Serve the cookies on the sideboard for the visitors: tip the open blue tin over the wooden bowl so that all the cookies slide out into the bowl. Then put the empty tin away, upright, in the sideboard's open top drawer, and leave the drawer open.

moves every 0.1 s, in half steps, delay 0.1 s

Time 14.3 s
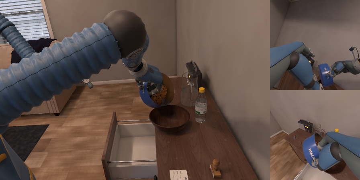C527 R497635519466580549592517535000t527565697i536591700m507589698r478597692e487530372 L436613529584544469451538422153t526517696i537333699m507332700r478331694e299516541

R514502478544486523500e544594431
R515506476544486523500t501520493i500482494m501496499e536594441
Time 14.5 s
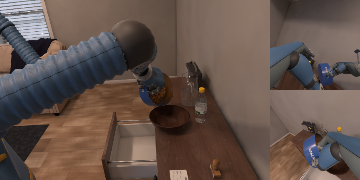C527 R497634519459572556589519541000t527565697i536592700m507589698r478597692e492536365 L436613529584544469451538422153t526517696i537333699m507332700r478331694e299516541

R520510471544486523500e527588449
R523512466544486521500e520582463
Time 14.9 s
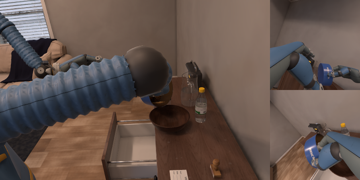C527 R499635516445551566583520553000t528565697i536593700m508588698r478597692e497548355 L436613529584545469451538422153t526517696i537333699m507332700r478331694e299516541

R547516452552494519500e509608477
R544514451550496519500t499520492m500499500e505614485
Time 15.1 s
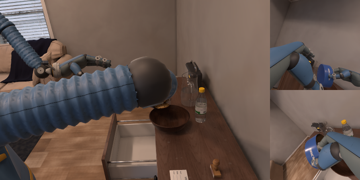C527 R500637514439540569579519559000t528565697i536593701m508587698r478597692e498554353 L436613529584544469451538422153t526517696i537333699m507332700r478331694e299516541

R539520448546496522500e498616492
R537522448545496525500e491618504
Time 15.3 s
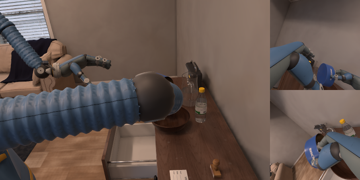C527 R504637510436526572576515563000t528565697i537593700m508587698r478597692e499562350 L436613529584545469451538422153t526517696i537333699m507332700r478331694e299516541

R536524449541496528500e484612520
R534526451538496530500
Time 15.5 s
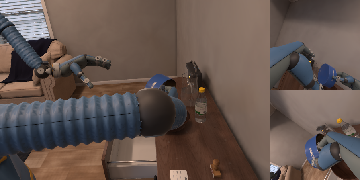C527 R507638506433512573574512566000t528565697i537594700m508587698r478597692e498571349 L436613529584545469451538422153t526517696i537333699m507332700r478331694e298516540

R531526454535496529500
R526524459533496527500
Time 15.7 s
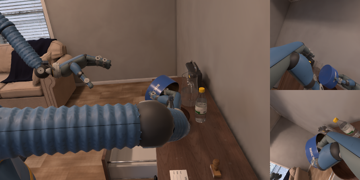C527 R511640502431499573572511568000t529565697i537594700m508587698r478597692e497579350 L436613529584545469451538422153t526517696i537333699m507332700r478331694e299516541

R521518466528496522500t497520492
R515514474520496518500
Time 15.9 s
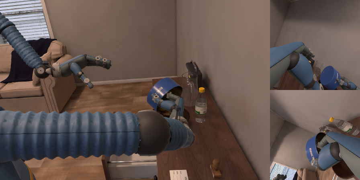C527 R513642498431486571570511571000t529565697i537593700m508586698r478597692e495587353 L436613529584545469451538422153t526517696i537333699m507332700r478331694e299516541

R507506484515498511500
hold
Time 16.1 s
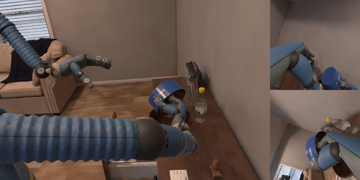C527 R515643496431479569568510572000t529564697i537593700m508586698r478597692e493593355 L436613529584545469451538422153t526517696i537333699m507332700r478331694e299516541

hold
hold
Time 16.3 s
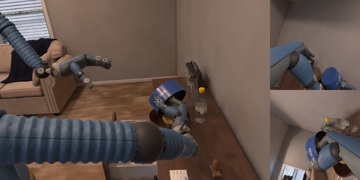C527 R516644495431474567567510573000t528564697i537592700m508587698r478597692e492595356 L436613529584545469451538422153t526517696i537333699m507332700r478331694e299516541

hold
hold
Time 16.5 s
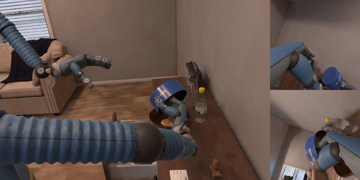C527 R516644495431474567568510573000t528564697i537592700m508587698r478597692e492596356 L436613529584545469451538422153t526517696i537333699m507332700r478331694e299516541

R498494498
R498492498500500498500
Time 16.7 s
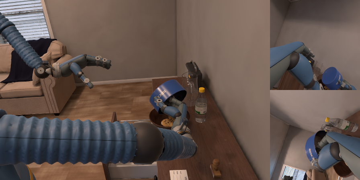C527 R516644495431474568568510573000t528564697i537592700m508587698r478597692e492596356 L436613529584545469451538422153t526517696i537333699m507332700r478331694e299516541

R496488499495500495500t497521492m499500500
R492482502488500491500
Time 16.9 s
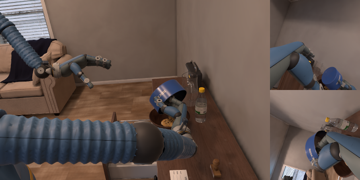C527 R516644495431474568568510573000t528564697i537592700m508587698r478597692e492595356 L436613529584545469451538422153t526517696i537333699m507332700r478331694e299516541

R491474506480498484500
R488466509473494480500
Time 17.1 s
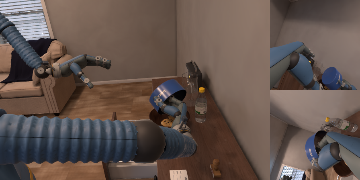C527 R515643495431477569568512572000t528564697i537592700m507587699r478597692e493592355 L436613529584544469451538422153t526517696i537333699m507332700r478331694e299516541

R484462510468492475500
R481460508465488471500
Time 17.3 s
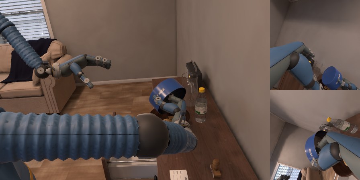C527 R514642496430485569568514572000t528564697i537592700m507588699r478597692e496586352 L436613529584544469451538422153t526517696i537333699m507332700r478331694e299516541

R477464507464486469500
R477466505466482469500
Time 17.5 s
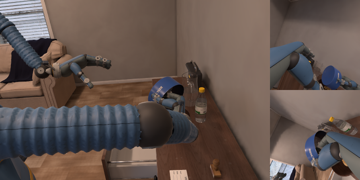C527 R513640497427497568567517572000t528565697i537592700m507588699r478597692e498576351 L436613529584544469451538422153t526517696i537333699m507332700r478331694e299516541

R473468506468480468500t496520492i499480492m501499499
R471470507470478468500
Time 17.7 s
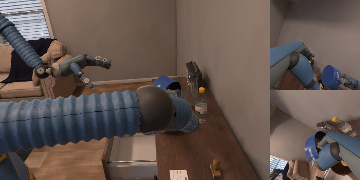C527 R511638498425510565566520573000t527565697i537592700m507588699r478597692e498565351 L436613529584544469451538422153t526517696i537333699m507332700r478331694e299516541

R469470507470476468500
R466472506472474467500
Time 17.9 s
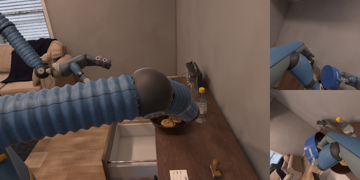C527 R508637498423522559563522574000t526566697i536592700m507589699r478597692e498556354 L436613529584544469451538422153t526517696i537333699m507332700r478331694e299516541

R464474504474474467500
R464478502474472467500
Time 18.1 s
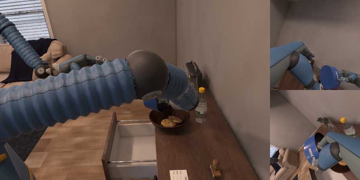C527 R506635498421534551560523577000t526566696i536592700m507589699r478597692e496547359 L436613529584544469451538422153t526517696i537333699m507332700r478331694e299516541

R464480502476472467500t498518493i500479492m500497499
R462482503477470464500
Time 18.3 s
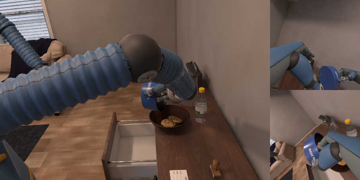C527 R503635498421545543557524579000t526566696i536592700m507590699r478597692e493539364 L436613529584544469451538422153t526517696i537333699m507332700r478331694e299516541

R462484503481470463500
R461486501483470463500
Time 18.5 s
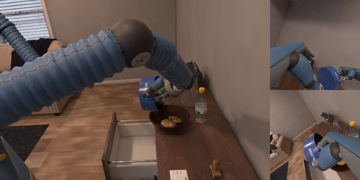C527 R501634498422552535553525581000t526566696i536592700m507590699r478597692e489532369 L436613529584544469451538422153t526517696i537333699m507332700r478331694e299516541

R461488499486470464500
R461490499488470464500
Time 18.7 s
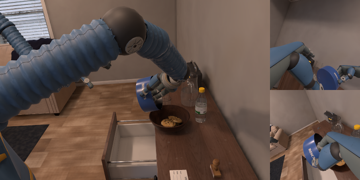C527 R497634497427564523548525584000t526566696i536592700m507590699r478597692e485526374 L436613529584544469451538422153t526517696i537333699m507332700r478331694e299516541

R463494498490470463500
R465496498492468463500
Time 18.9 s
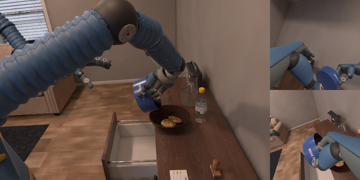C527 R494634497432572514543524587000t526566696i536592700m507590699r478597692e481521378 L436613529584544469451538422153t526517696i537333699m507332700r478331694e299516541

R464500496492468463500
R464500496496468464500
